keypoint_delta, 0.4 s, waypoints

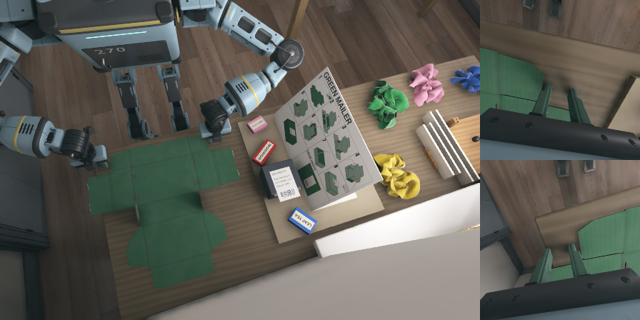R -453 1083 380, 0 100 0, 96 0 27, 30. L -27 1083 500, 0 100 0, 96 0 27, 30. Base. Camera 1095, 6 93 36, 100 -7 0

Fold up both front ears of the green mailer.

R511502506494500499502500501 L494502496504500501496500499 B500500500
